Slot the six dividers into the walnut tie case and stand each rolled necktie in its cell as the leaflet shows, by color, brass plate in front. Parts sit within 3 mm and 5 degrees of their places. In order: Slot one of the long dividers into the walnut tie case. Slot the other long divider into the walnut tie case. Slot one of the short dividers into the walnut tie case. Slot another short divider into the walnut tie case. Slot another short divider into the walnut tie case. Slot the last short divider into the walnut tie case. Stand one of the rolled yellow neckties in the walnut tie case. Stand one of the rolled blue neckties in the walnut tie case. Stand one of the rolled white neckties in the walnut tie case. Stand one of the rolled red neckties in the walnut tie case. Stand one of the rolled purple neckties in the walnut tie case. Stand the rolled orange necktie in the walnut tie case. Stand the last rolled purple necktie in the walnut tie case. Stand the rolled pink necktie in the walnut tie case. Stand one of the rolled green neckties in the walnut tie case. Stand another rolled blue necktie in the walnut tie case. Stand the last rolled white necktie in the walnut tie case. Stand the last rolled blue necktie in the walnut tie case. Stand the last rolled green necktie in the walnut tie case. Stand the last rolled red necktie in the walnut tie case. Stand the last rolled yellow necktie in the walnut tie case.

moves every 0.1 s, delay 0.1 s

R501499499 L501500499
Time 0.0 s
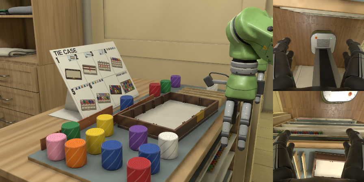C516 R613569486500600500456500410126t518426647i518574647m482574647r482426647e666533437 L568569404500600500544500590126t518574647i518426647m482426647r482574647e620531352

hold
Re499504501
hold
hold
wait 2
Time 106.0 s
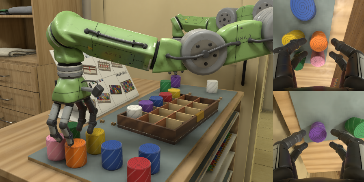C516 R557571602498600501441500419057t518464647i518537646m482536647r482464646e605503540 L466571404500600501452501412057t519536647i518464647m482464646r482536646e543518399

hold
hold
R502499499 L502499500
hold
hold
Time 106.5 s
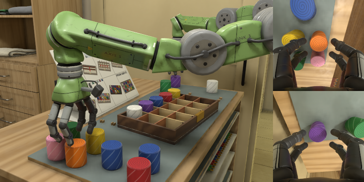C516 R557571603498600501441500419057t518464647i518537646m482536647r482464646e605503540 L466571405500600501452501412057t519536647i518464647m482464646r482536646e543518399

L501499500
hold
L501501499
L500505499499500500500
L500510499
L500514499
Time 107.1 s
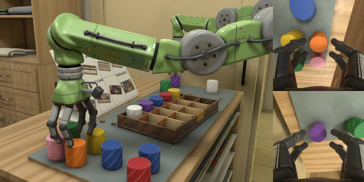C516 R557571603498600501441500419057t518464647i518537646m482536647r482463646e605503540 L466573405500600500452500412057t519536647i518464647m482464646r482536646e542519399

L501513499
L501507499500500501500
hold
hold
hold
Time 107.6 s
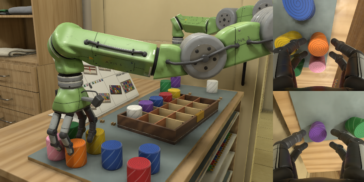C516 R557571603498600501441500419057t518464647i518537646m482536647r482464646e605503540 L465578405500600500452500412057t519536647i518464647m482464646r482536646e543521399

L501500500
Lt500497500i500503500m500503500r500497500
L501500499t500494500i500505500m500505500r500495500
L501500499
L502501499t500494500i500505500m500505500r500495500
Lt500494500i500505500m500505500r500495500
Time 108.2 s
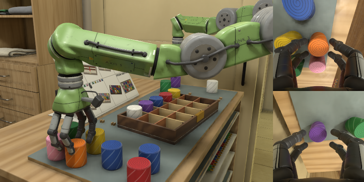C516 R557571603498600501441500419057t518464647i518537646m482536647r482463646e605503540 L465578405500600500452500412048t519532647i518468647m482468646r482533646e543521399

L501501500t500494500i500505500m500505500r500495500
Lt500494500i500505500m500505500r500495500
Lt500499499i500501500m500499500r500495500
L502499499t500498499m500501500r500499500
L501495499t500486496i500518495m500517495r500484495
